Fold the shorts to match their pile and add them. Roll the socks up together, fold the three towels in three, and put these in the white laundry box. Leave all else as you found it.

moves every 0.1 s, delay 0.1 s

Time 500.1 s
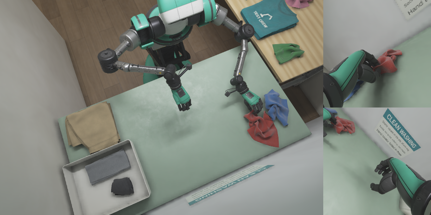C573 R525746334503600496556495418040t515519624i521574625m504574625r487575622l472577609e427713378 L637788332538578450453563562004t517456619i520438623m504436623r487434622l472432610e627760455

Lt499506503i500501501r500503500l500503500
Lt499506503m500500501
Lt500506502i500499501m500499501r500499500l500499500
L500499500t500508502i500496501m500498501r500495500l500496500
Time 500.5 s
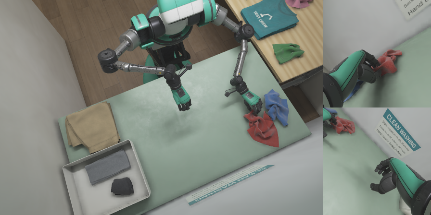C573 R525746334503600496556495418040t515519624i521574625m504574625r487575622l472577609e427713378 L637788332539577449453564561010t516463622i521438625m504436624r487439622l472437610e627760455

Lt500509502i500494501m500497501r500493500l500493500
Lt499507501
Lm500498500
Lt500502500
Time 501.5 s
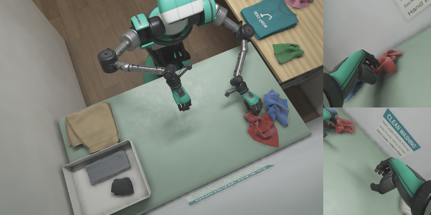C573 R525746334503600496556495418040t515519624i521574625m504574625r487575622l472577609e427713378 L637788332539577449453564561023t515472624i521434626m504432625r487434622l472432610e627760455

Lt501485495i500508498m500505499
L500499500t499507503i500498502m500501501r500499500l500499500
Lt499506502i500498501r500501500l500501500
Lt501491497i500506498m500503499r500503500l500503500
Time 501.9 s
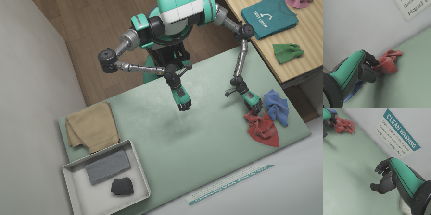C573 R525746334503600496556495418040t515519624i521574625m504574625r487575622l472577609e427713378 L637788331539577449453564561007t516461622i521440625m504438625r487439622l472437610e627760455

Lt503478491i500513495m500507497r500505500l500504500
Lt500503502i500500501m500502500r500500499l501500500
L500499501501500501500t500503502i500499501m500499501r500502500l501502500
L500498501t501491497i499506498m500502500
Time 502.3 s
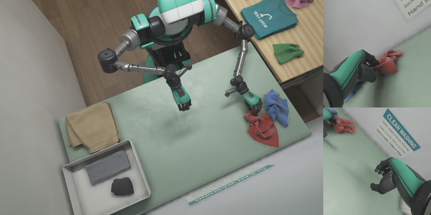C573 R525746334503600496556495418040t515519624i521574625m504574625r487575622l472577609e427713378 L637788331539577449453564561003t516460622i521441624m504441624r487442622l472440610e627760455

L500497500501500501500t503475489i499514495m500507498r500504500l500504500
L499498500502500501500t503471485i499517493m500509496
L500498500503500502500
L500498500503500502500i499517493r500501500l500501500
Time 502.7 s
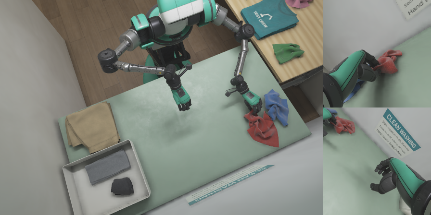C573 R525746334503600496556495418040t515519624i521574625m504574625r487575622l472577609e427713378 L637787332537579451452562562000t516458622i521442625m504443624r487445622l473443610e627760455

L500498500502500502500m501506498
Lt504474486i499518493m501507498r500501500l500501500
Lt504473486
Lr500501500l500501500
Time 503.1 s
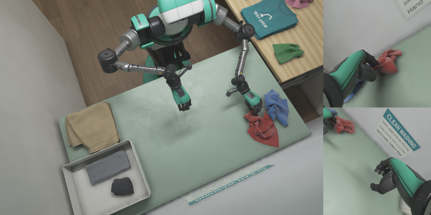C573 R525746334503600496556495418040t515519624i521574625m504574625r487575622l472577609e427713378 L637787332535581453451559564000t515457622i520442625m504443624r487446622l473444610e627759454

Li500519493m500507497r500501500
Lr500501500l500501500
Lt504472485i499519492r500501500
Li498519492m501508497r500501500l500502500
hold
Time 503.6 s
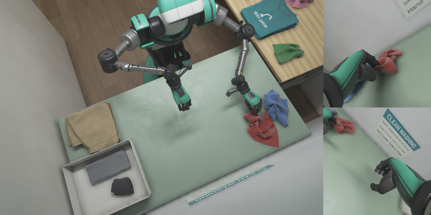C573 R525746334503600496556495418040t515519624i521574625m504574625r487575622l472577609e427713378 L637787332535581453451559564000t515457622i521442625m504444624r487447622l472445610e627759454

hold
hold
Rt500498500i500502500m500502500r500502500l500502500 L498492500502502501500t504471485e503491500
L497484499504504502500
